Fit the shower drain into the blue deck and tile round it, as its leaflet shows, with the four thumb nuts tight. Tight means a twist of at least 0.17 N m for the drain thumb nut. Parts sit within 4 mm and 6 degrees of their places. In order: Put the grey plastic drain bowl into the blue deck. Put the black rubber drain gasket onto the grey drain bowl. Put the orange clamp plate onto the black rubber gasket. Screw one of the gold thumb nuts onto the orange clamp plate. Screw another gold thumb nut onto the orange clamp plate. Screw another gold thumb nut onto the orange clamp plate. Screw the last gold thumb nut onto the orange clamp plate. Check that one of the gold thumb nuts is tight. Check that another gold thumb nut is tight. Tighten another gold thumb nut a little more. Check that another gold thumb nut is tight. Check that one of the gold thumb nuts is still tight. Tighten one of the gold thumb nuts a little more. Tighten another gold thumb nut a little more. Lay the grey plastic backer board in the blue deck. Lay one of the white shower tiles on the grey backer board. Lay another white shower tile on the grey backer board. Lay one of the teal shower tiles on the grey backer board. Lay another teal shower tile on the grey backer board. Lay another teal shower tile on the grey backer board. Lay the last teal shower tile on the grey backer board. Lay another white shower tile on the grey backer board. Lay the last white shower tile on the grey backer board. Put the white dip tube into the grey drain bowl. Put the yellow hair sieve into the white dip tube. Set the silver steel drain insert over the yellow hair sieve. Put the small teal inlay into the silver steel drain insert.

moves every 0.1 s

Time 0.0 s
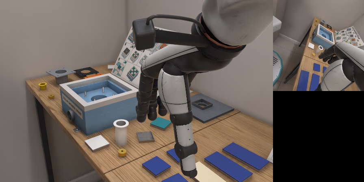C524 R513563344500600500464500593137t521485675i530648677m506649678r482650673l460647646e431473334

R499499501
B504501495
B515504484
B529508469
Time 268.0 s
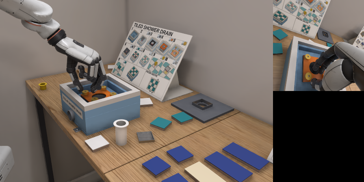C524 R454594469500600499599500512024t522544676i534588678m509590678r486558586l469557578e376485377

R488510517m501501500r500500503l501499506
R496513505t500499500i499501500r500500503l501498504
R499509500l500500503
Rr500500503l500500502
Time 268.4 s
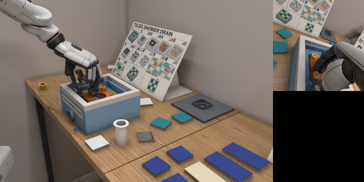C524 R452598472499600499599501512026t521543676i533589678m509590678r486558590l469556583e379485382

Ri500501500r500500503
Rr500500503
R500500500t500502500i500498500m500497500r500500503
R500501500t500507500i500492500m500491500
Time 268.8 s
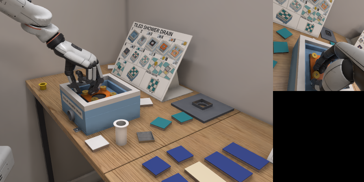C524 R452598472499600499599501512024t521544676i533589678m509589678r486557593l469556585e379485381

R501502500501500500500t500511500i500489500m500489500
R501502500t500505498i500499499m500498498r500500499l501500499
R499501500500504500500t501514495i499497498m499495496r500500496l501500496
R499502500500521500500t503526489i498493495m499490493
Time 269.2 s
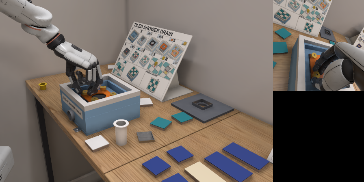C524 R452599472499600500600501510016t522548676i533585677m509586677r486557592l470556583e379485382

R500501501500538500500t503527490i498489496m499488494r500500496l501501496
R501500501499534500500t504526491i498487496m499487495r500500496l501501496
R501500500499517500500m499486495r500500496
Rt508526490r500501496l500501497
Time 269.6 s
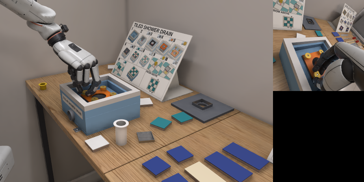C524 R452599473500600500595500468012t517550675i534582677m508585677r486557586l470557578e384486393

Rt509526490i497490496r499501496l500501497
hold
R501500499500514500500t510526491m500486494r499501496l500501497
R501500499500534500500
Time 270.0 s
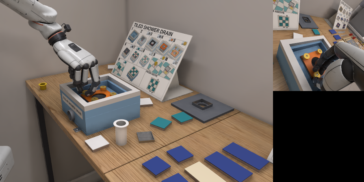C524 R452599473500600501590500456013t517550675i533583677m509585677r486558582l469558574e385486395

R500500500499534501500t510527490l500501497
R500500500499518501500r500502498
hold
Rt513527490m499484493r500502499
